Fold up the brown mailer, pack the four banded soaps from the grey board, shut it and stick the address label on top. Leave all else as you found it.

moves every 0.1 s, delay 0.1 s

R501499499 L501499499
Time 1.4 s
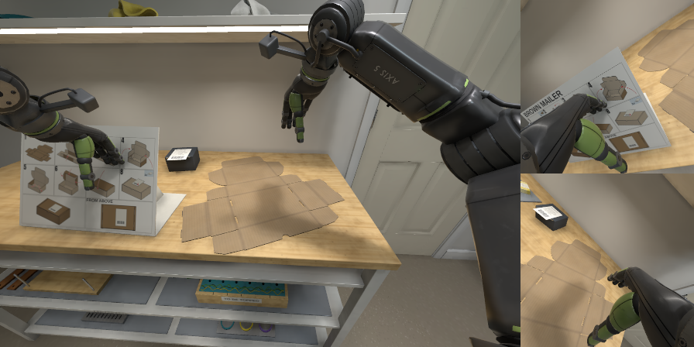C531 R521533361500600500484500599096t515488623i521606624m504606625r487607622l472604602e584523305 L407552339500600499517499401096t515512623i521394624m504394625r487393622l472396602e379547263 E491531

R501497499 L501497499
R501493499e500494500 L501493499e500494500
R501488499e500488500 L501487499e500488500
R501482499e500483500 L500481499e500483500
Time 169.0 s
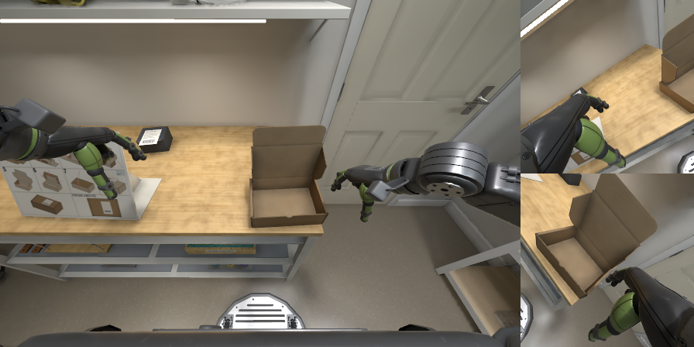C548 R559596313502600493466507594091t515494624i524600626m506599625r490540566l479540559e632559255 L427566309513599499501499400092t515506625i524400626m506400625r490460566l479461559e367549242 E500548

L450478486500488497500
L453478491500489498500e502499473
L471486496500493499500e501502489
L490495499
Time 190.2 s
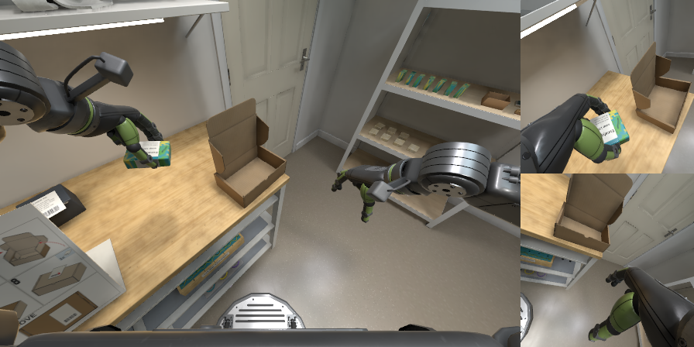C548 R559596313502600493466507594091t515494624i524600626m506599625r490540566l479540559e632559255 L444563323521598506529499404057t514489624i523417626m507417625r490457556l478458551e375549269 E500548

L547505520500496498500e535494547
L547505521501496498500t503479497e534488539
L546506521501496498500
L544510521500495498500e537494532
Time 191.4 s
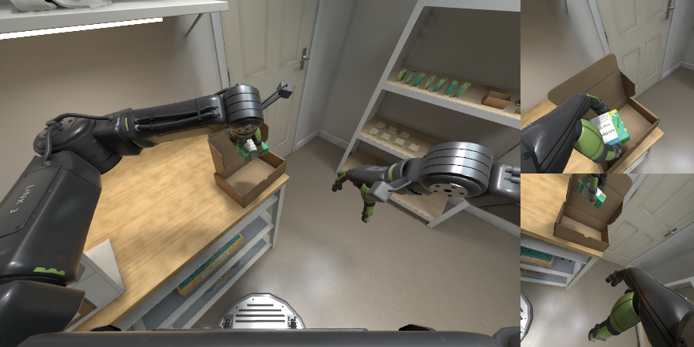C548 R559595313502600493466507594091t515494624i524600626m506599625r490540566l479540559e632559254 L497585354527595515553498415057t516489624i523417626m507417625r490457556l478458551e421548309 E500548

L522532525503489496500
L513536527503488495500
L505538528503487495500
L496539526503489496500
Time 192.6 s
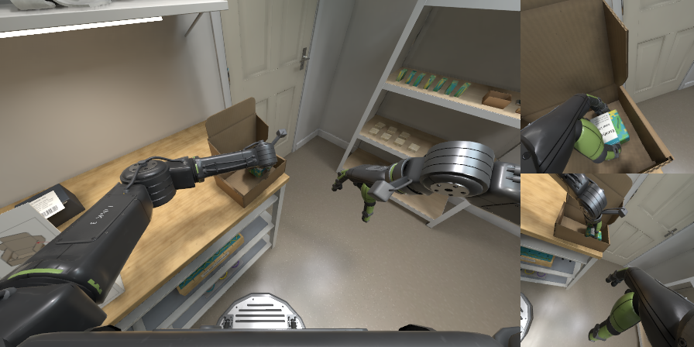C549 R559595312502600493466507594091t515494624i524600626m506599625r490540566l479540559e632559254 L501630378530591528573497432057t515489624i523417626m507417625r490457556l478458551e439575309 E500548

hold
hold
hold
hold
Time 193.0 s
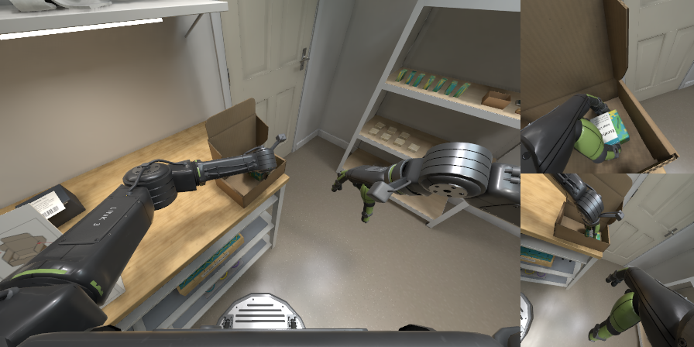C548 R559596312502600493466507594091t515494624i524600626m506599625r490540566l479540559e632559254 L501633377530591528573497432057t515489624i523417626m507417625r490457556l478458551e439576309 E500548

hold
L498498499
L497498499
hold
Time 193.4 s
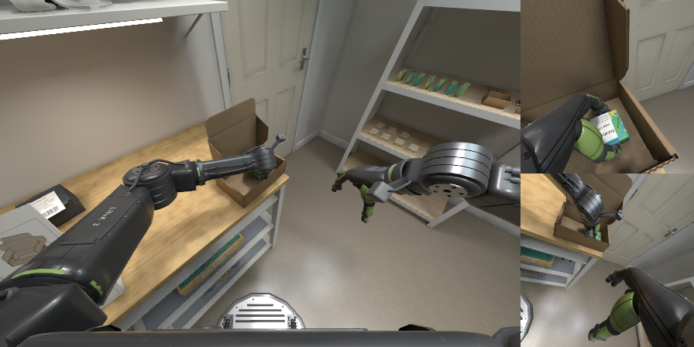C548 R559596313502600493466507594091t515494624i524600626m506599625r490540566l479540559e632559254 L500633377530591528573497432057t515489624i523417626m507417625r490457556l478458551e439576309 E500548

hold
L499498499
hold
L499499499
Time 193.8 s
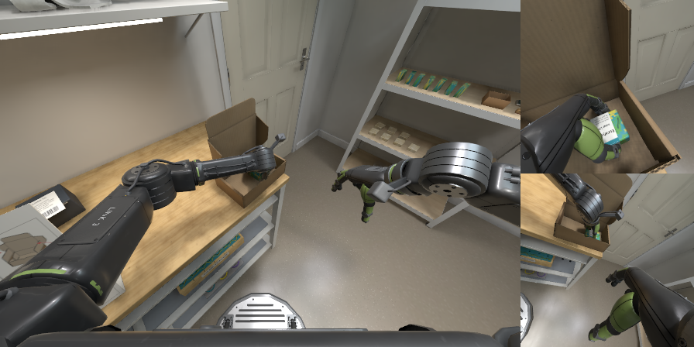C548 R559596313502600493466507594091t515494624i524600626m506599625r490540566l479540559e632559254 L500633377530591528573497432057t515489624i523417626m507417625r490457556l478458551e439576309 E500548

L499501499
L499503499
L499504499
L499504499
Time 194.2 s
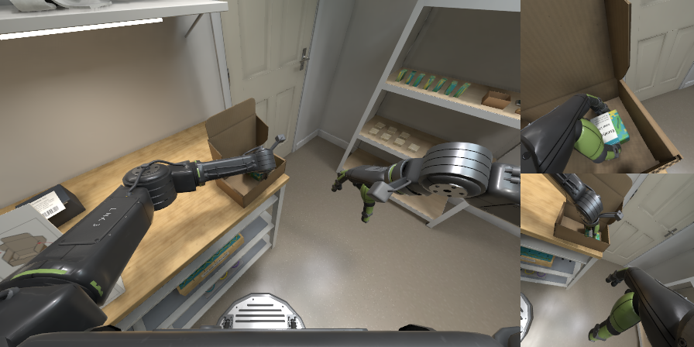C548 R559596313502600493466507594091t515494624i524600626m506599625r490540566l479540559e632559254 L500634378530591528573497432057t515489624i523417626m507417625r490457556l478458551e439577309 E500548

L499498499
L499498498
hold
hold
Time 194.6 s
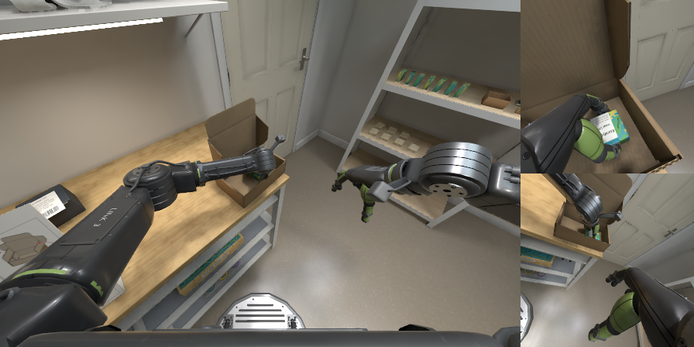C548 R559596313502600493466507594091t515494624i524600626m506599625r490540566l479540559e632559254 L500634378530591528573497432057t515489624i523417626m507417625r490457556l478458551e439577308 E500548

hold
hold
L499499499t501482498i499509500m500509499
Lt500493500i500504500m500504500
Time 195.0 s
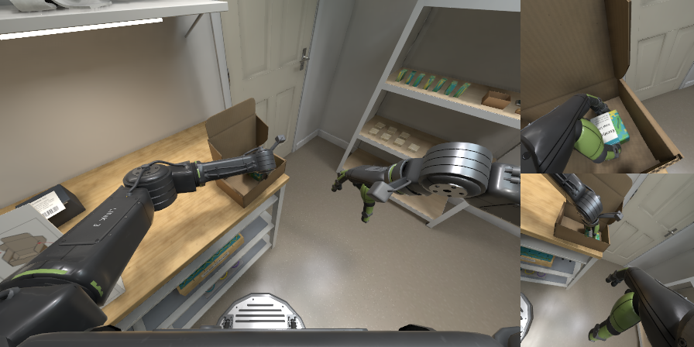C548 R559596313502600493466507594091t515494624i524600626m506599625r490540566l479540559e632559254 L500634377530591528573497432057t515489624i523417626m507417625r490457556l478458551e439577308 E500548

Lt500501500i500499500m500499500
Lt500503500i500497500m500497500
L499499499t500504500i500495500m500495500
Lt500511500i500489500m500489500r500501502l500502503
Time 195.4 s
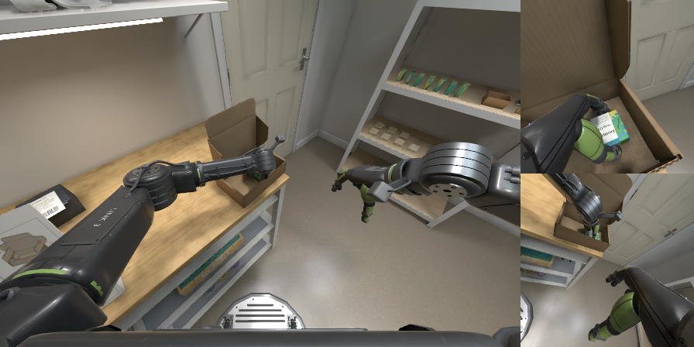C548 R559596313502600493466507594091t515494624i524600626m506599625r490540566l479540559e632559254 L500634378530591528573497432062t515492624i523415626m507415625r490457556l478458551e439577308 E500548

Lt500509500i500492500m499488500r500502506
Lt500505500m499489500r500500505l501502506
Lm499493500r500501503l501500504
Lr500500502l501500502
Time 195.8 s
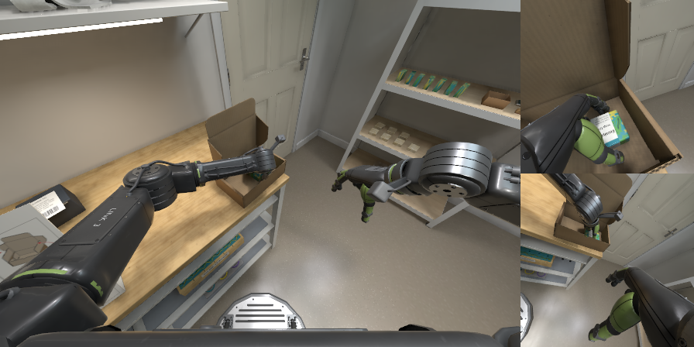C548 R559596313502600493466507594091t515494624i524600626m506599625r490540566l479540559e632559255 L500634378530591528573497432081t515501625i523406626m506403625r490459561l478460556e439577309 E500548

L499499499r500500502l500500502
L499497499m500499500r500500502
L499493499m500501500r500500502l500500502
L499483499m500504500r500500502
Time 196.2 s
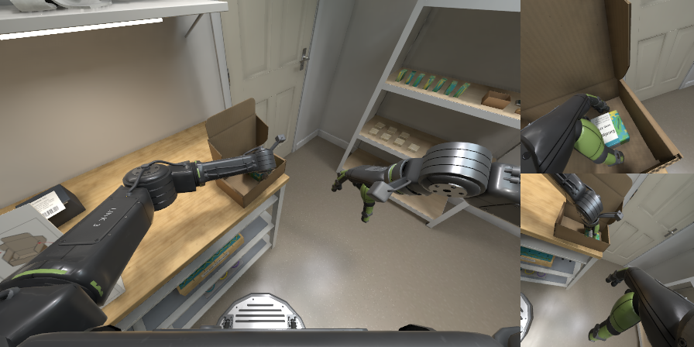C548 R559596313502600493466507594091t515494624i524600626m506599625r490540566l479540559e632559254 L500633377530591528573497432082t514500625i523406626m506401625r490459564l478460558e439577308 E500548

L499473499m500504500r500500502
L499477499m500503500r500501501l501501501
Lm500502500r500501501
L499498499
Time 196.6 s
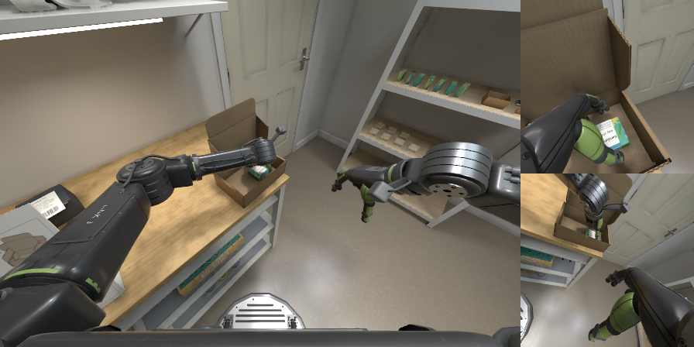C548 R559596313502600493466507594091t515494624i524600626m506599625r490540566l479540559e632559254 L500625377530591528573497432080t514500625i523406626m506405625r490460566l479461559e438573309 E500548

hold
L500498499t501505500i500496500m500496500
L502482497t501506500i500494500m500494500
L505463494e501481505
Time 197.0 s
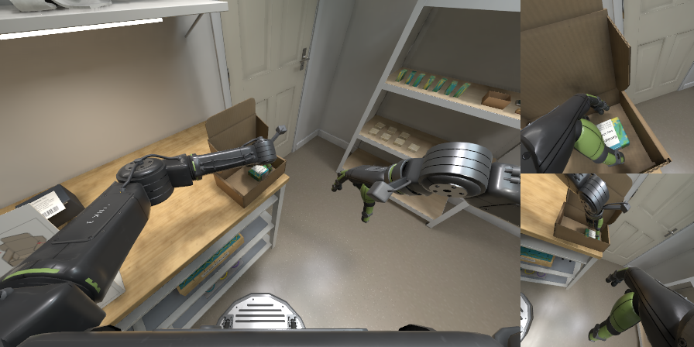C548 R559596313502600493466507594091t515494624i524600626m506599625r490540566l479540559e632559254 L500625377530591528573497432085t515503625i523403626m506404625r490460566l479461560e438573309 E500548

L509455487500501500500t500502500e502476506
L513456480499503501500
L510459475498506502500
L504459472498510504500
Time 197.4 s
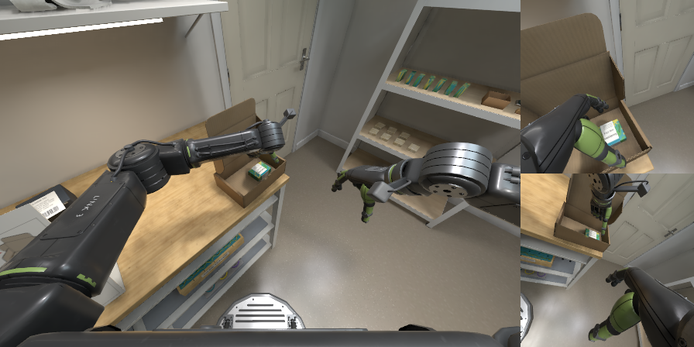C548 R559596313502600493466507594091t515494624i524600626m506599625r490540566l479540559e632559254 L505606371530592526571497430092t515507625i523400626m506400625r490460566l479461560e438565311 E500548

L494460470498512504500
L484461470497513504500e474477498
L475464471497512504500e467478495
L469466472498510503500e465480493
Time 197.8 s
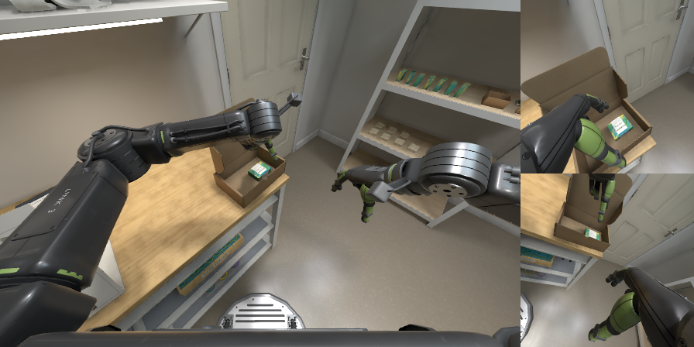C548 R559596313502600493466507594091t515494624i524600626m506599625r490540566l479540559e631559254 L501590359528594518558498419092t515507625i523400626m506400625r490460566l479461560e431556311 E500548

L465469473499509503500
L463470474499508503500
L462470474498508502500
L462471474498508502500
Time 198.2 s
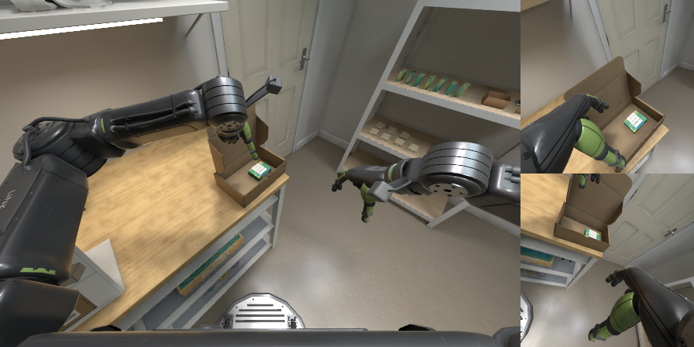C548 R559595313502600493466507594091t515494624i524600626m506599625r490540566l479540559e632559254 L487577347526596513547499412092t515507625i523400626m506400625r490460566l479461560e415549307 E500548

L460474474499507502500
L458478474499507502500
L456483475499506502500e459495469
L454487476499505502500e459496464
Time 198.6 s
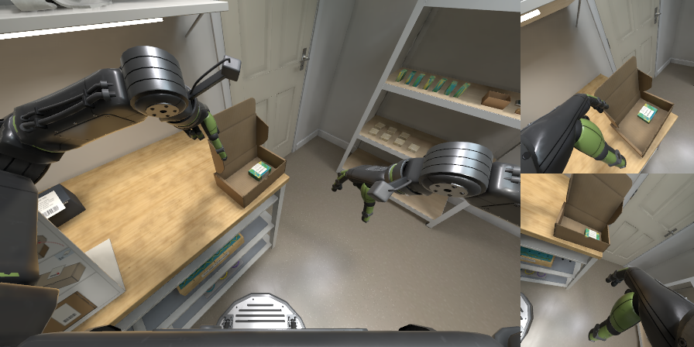C548 R559595313502600493466507594091t515494624i524600626m506599625r490540566l479540559e632559254 L470567336524597509538499407092t515507625i523400626m506400625r490460566l479461560e399545297 E500548

L452490476499505502500
L452492476499505502500
L452493476500504502500
L452493477500504502500
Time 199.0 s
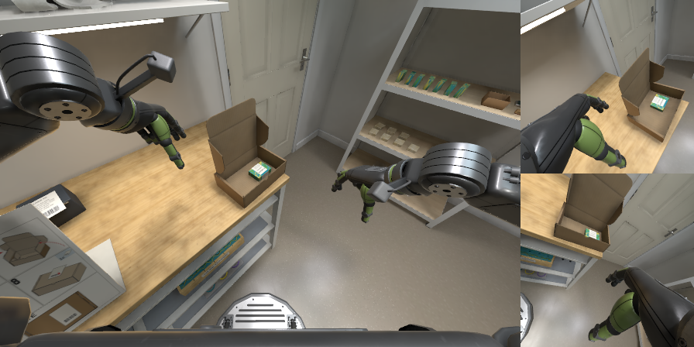C548 R559596313502600493466507594091t515494624i524600626m506599625r490540566l479540559e632559254 L450563326522597506531499405092t515507625i523400626m506400625r490460566l479461560e382545280 E500548

L452493477500504502500
L452493476499505503500
L452493476499505503500
L452492477500504502500
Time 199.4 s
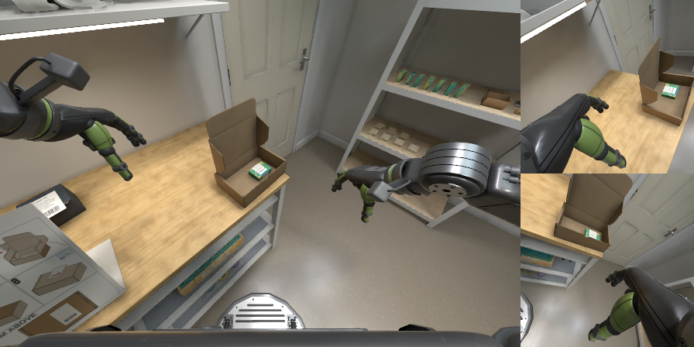C548 R559596313502600493466507594091t515494624i524600626m506599625r490540566l479540559e632559255 L430561316520598504524499403092t515507625i523400626m506400625r490460566l479461560e370547255 E500548

L453492476500504502500
L454492476500504502500
L469495484500503502500e501503466
L488498494e500504489
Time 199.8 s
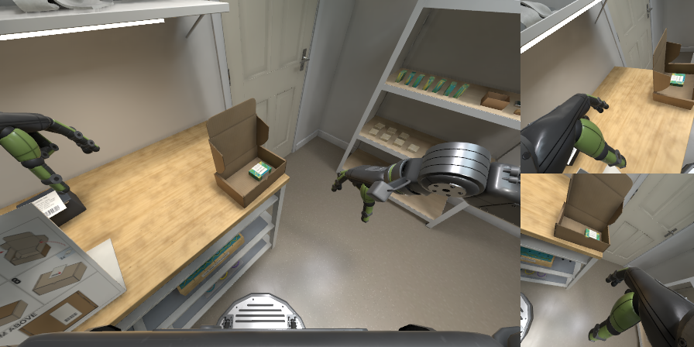C548 R559596313502600493466507594091t515494624i524600626m506599625r490540566l479540559e632559255 L410558306518598503519500402092t515507625i523400626m506400625r490460566l479461560e367548229 E500548

L499500500
hold
hold
hold
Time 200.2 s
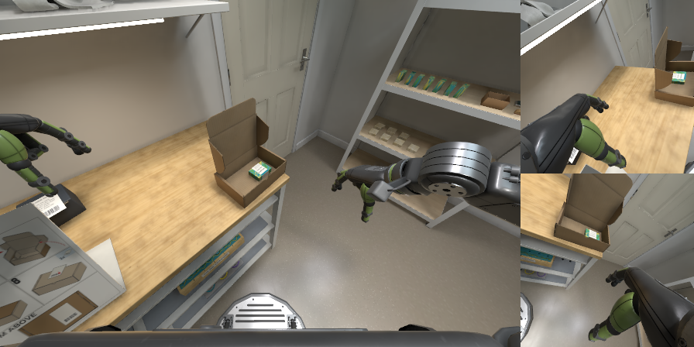C548 R559596313502600493466507594091t515494624i524600626m506599625r490540566l479540559e632559255 L409558305517598503518500402092t515507625i523400626m506400625r490460566l479461560e367549226 E500548

L501499499
hold
hold
L501500500
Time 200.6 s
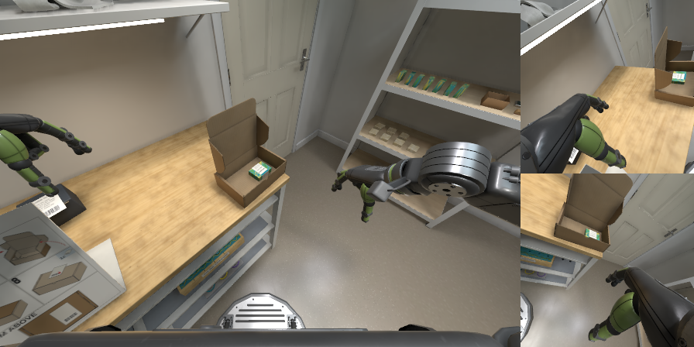C548 R559596313502600493466507594091t515494624i524600626m506599625r490540566l479540559e632559255 L409558306517598503518500402092t515507625i523400626m506400625r490460566l479461560e367549226 E500548

B498502500
B494506500
B489512500
B484518500
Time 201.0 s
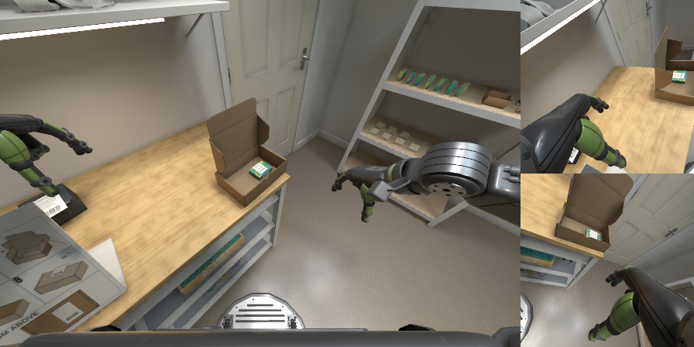C549 R559596313502600493466507594091t515494624i524600626m506599625r490540566l479540559e632559255 L409558305517599503518500402092t515507625i523400626m506400625r490460566l479461560e367549226 E500548

B479523500
B475527500
B471532500
B467536500
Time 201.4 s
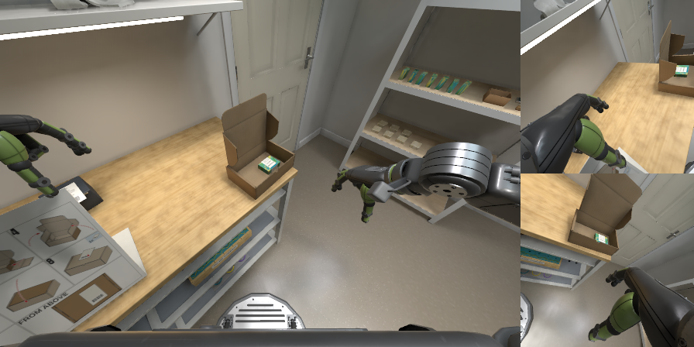C548 R559596313502600493466507594091t515494624i524600626m506599625r490540566l479540559e634559256 L409558305517598503518500402092t515507625i523400626m506400625r490460566l479461560e369549227 E500548

B463540500
B460543500
B457546500
B455549500
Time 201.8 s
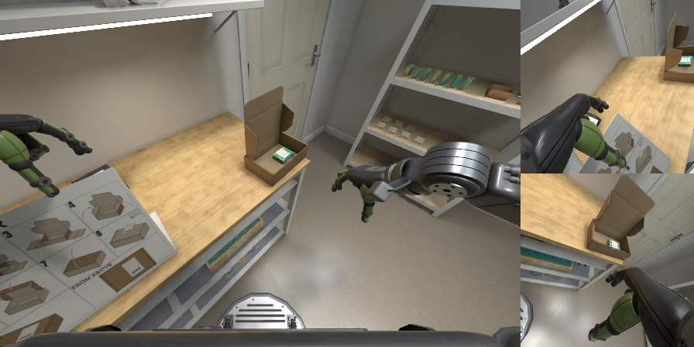C548 R559596313502600493466507594091t515494624i524600626m506599625r490540566l479540559e634559257 L409558305517599503518500402092t515507625i523400626m506400625r490460566l479461560e369549228 E500548

B453551500
B452552500
B451553500
B451554500
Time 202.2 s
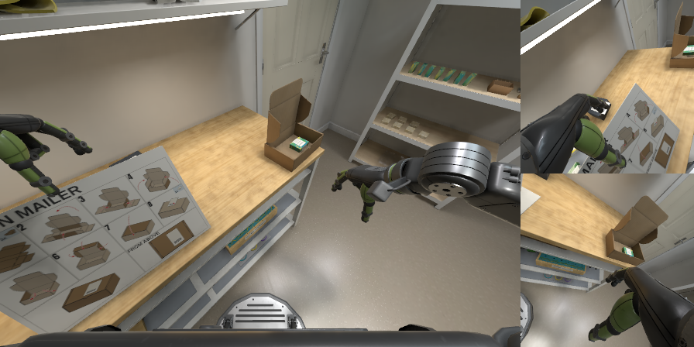C548 R559596313502600493466507594091t515494624i524600626m506599625r490540566l479540559e635559258 L409558306517598503518500402092t515507625i523400626m506400625r490460566l479461560e370549229 E500548

B451553500
B451552500
B452551500
B454550500
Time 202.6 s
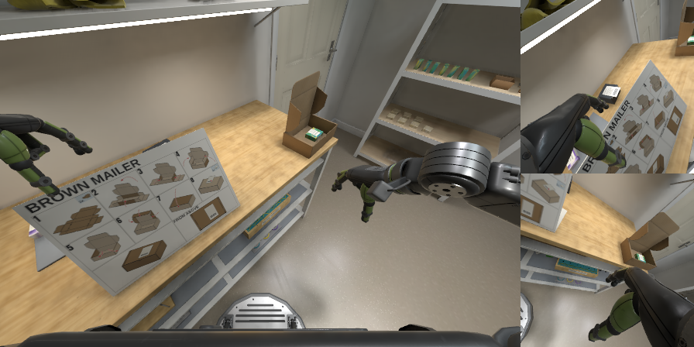C548 R559596313502600493466507594091t515494624i524600626m506599625r490540566l479540559e635559258 L409558306517598503518500402092t515507625i523400626m506400625r490460566l479461560e370549229 E500548

B457547501
B459544501
L502499501 B462541500
B466537499
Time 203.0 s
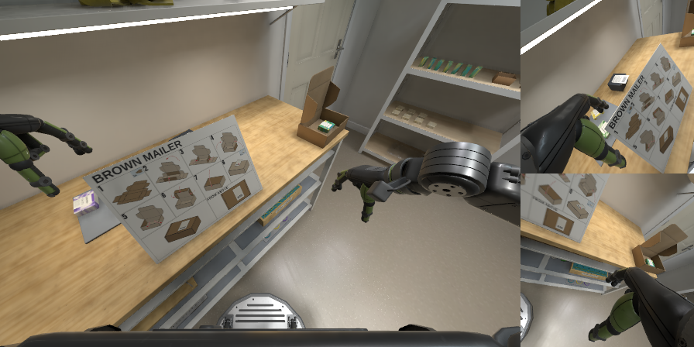C548 R559595313502600493466507594091t515494624i524600626m506599625r490540566l479540559e635559258 L409558306517598503518500402092t515507625i523400626m506400625r490460566l479461560e370549229 E500548

B470533500
B474528500
B478524500
B483519500
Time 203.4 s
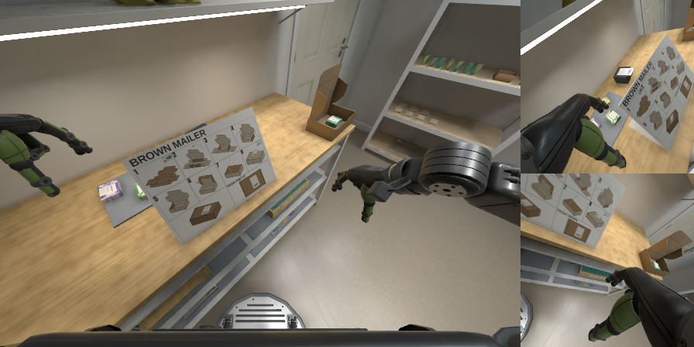C548 R559595313502600493466507594091t515494624i524600626m506599625r490540566l479540559e634559257 L410558306517598503518500402092t515507625i523400626m506400625r490460566l479461560e369549228 E500548

B487514500
B492508500
hold
hold
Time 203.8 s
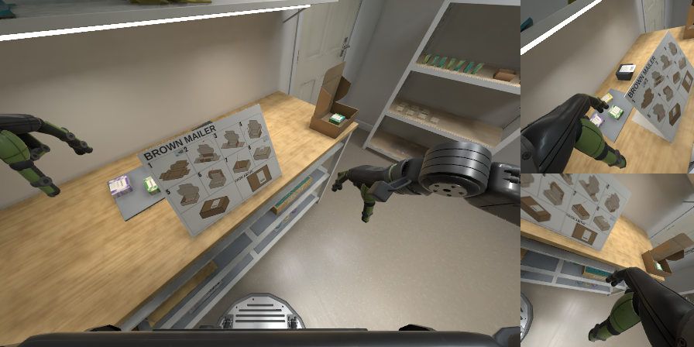C548 R560595313502600493466507594091t515494624i524600626m506599625r490540566l479540559e633559256 L410558306517598503518500402092t515507625i523400626m506400625r490460566l479461560e368549227 E500548

hold
hold
hold
hold
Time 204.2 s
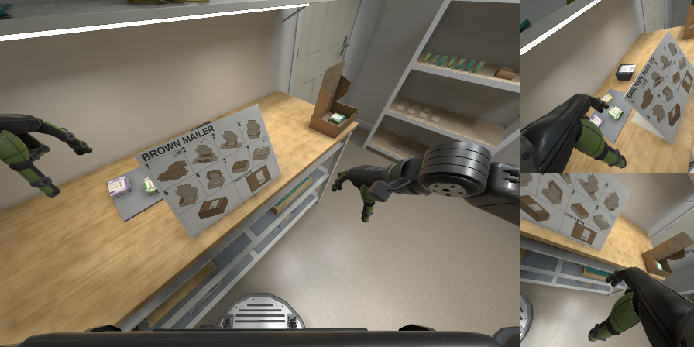C548 R559596313502600493466507594091t515494624i524600626m506599625r490540566l479540559e632559255 L409558305517599503518500402092t515507625i523400626m506400625r490460566l479461560e367549226 E500548

hold
hold
hold
L496510509500507501500
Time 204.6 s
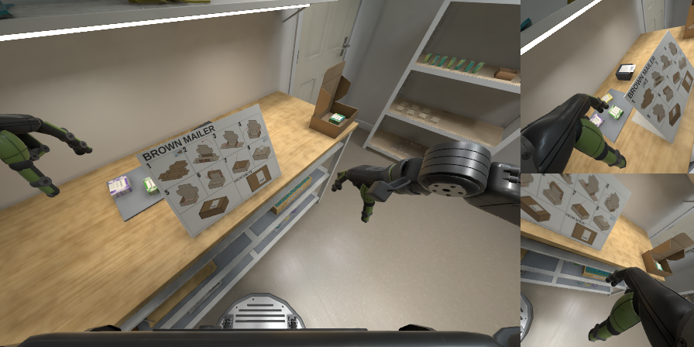C548 R559596313502600493466507594091t515494624i524600626m506599625r490540566l479540559e632559255 L409558306517598503518500402092t515507625i523400626m506400625r490460566l479461560e367549226 E500548

L491520519500515502500
L489525523500518503500
L489525524501518503500
L490526525501518503500
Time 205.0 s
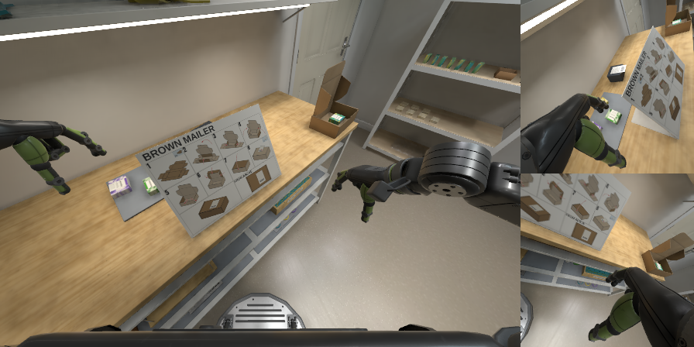C548 R559596313502600493466507594091t515494624i524600626m506599625r490540566l479540559e632559255 L406567313514599499497500400092t515507625i523400626m506400625r490460566l479461560e367549226 E500548

L492527526501518503500
L494529527501518504500
L494529528502518504500
L494529530502518504500
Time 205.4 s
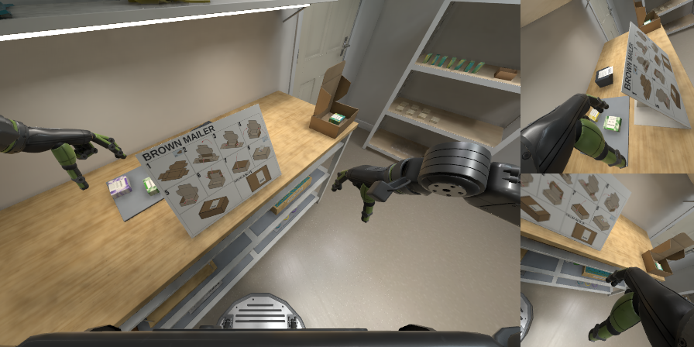C548 R559596313502600493466507594091t515494624i524600626m506599625r490540566l479540559e632559255 L402579325510599497470500405092t515507625i523400626m506400625r490460566l479461560e367549233 E500548

L495530530502517503500
L496530529502517503500
L496529528502518503500
L496528528502518503500
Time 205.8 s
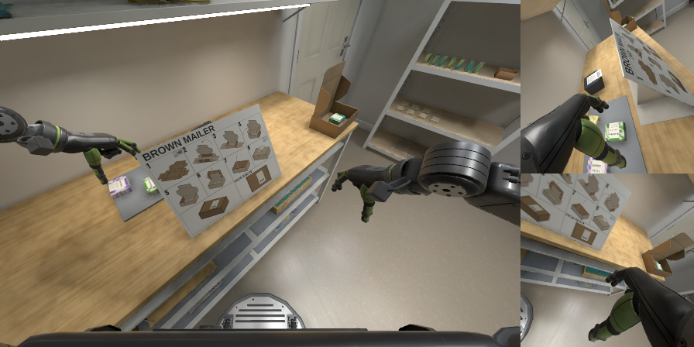C548 R559596313502600493466507594091t515494624i524600626m506599625r490540566l479540559e632559255 L399592338505600497446500416092t515507625i523400626m506400625r490460566l479461560e368552245 E500548

L496528527502518503500
L496527527503518503500e511509534
L496524524503517502500
L498514514502510501500
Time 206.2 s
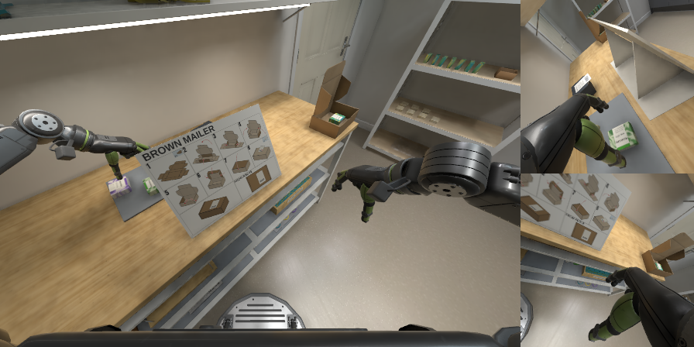C548 R559596313502600493466507594091t515494624i524600626m506599625r490540566l479540559e632559255 L397605350501600499426500433092t515507625i523400626m506400625r490460566l479461560e372556260 E500548

L500505504501504501500
hold
hold
hold
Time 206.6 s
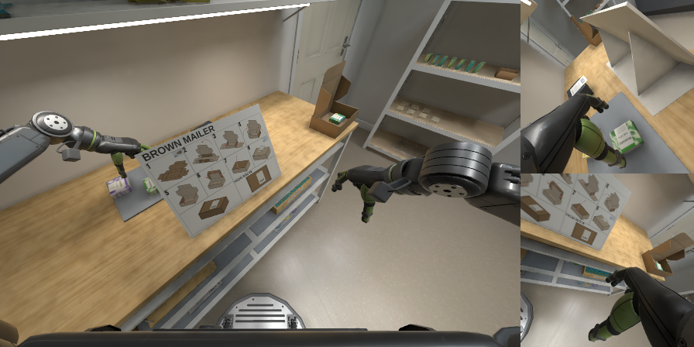C548 R559596313502600493466507594091t515494624i524600626m506599625r490540566l479540559e632559254 L396607352500600500421500438092t515507625i523400626m506400625r490460566l479461560e374558266 E500548

hold
L501515500t500498500m500502500
L501531500500501500500t500492502i500503501m500505501r500500498l500499499
L501537500500502500500t500498500i500501500m500502500r500500499l500499500
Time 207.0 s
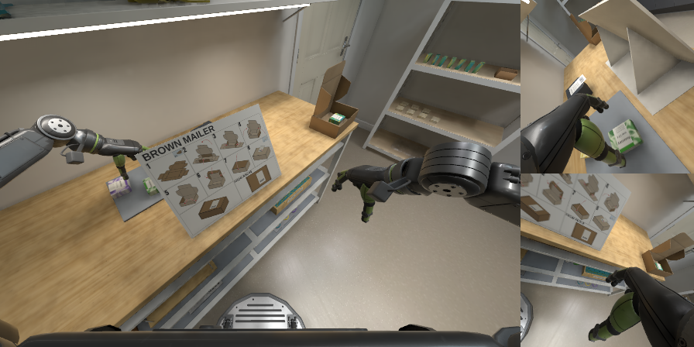C548 R559596313502600493466507594091t515494624i524600626m506599625r490540566l479540559e632559255 L396612352500600500421500438090t515505625i523400626m506401625r490460566l479461560e374559266 E500548

L501533500t500491501i500504500m500504500r500500498l500500498
L501529499t500485501i500507501m500507500r500500497l500500497
L501524499t500503499i500498499m500501500r500500501l500500501
L501521499t500498500i500501500m500502500r500500501l500500501
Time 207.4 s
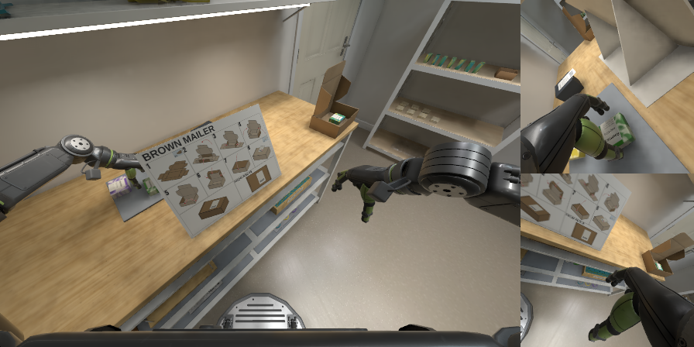C548 R559596313502600493466507594091t515494624i524600626m506599625r490540566l479540559e632559254 L397626353500600500420500440071t515493626i523406627m506408626r490460563l479461557e376564267 E500548

L500519499t500509498i500498499m500496500r500500502l500500502
L500511499r500500501
Lt500506499m500497500e501499503
L501499499
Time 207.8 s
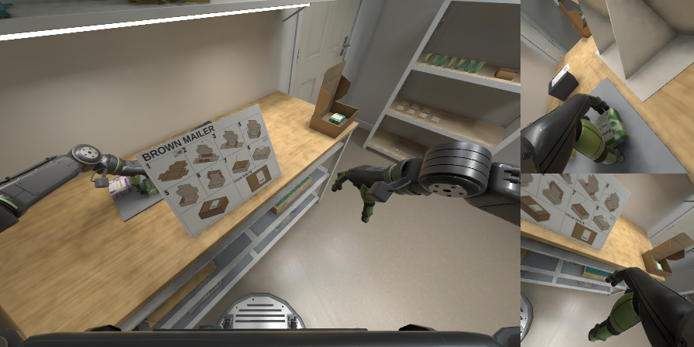C548 R559596313502600493466507594091t515494624i524600626m506599625r490540566l479540559e632559254 L397633353500600500420500439082t515501625i523404626m506405626r490460565l478461559e377567268 E500548

hold
Lt500495500i500505500m500506500
Lt500489500i500511500m500512500
Lt500489500i500511500m500512500
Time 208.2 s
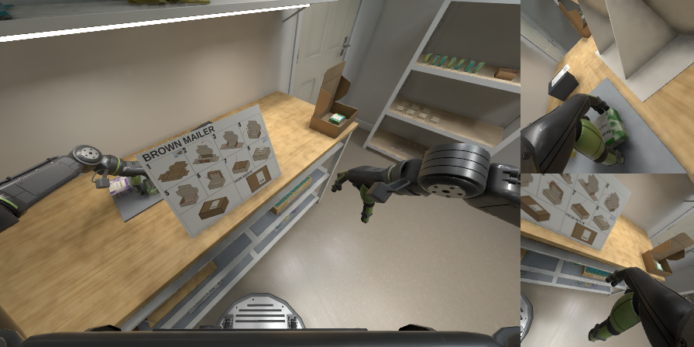C548 R559596313502600493466507594091t515494624i524600626m506599625r490540566l479540559e632559254 L397633353500600500420500439078t515500625i523407626m506407626r490460566l478461559e377567269 E500548

Lt500490500i500510500m500512500
Lt500490500i500511500m500503500
Lt500501500i501505500
Lt500494500i500501500m500503499r500500499l501500499
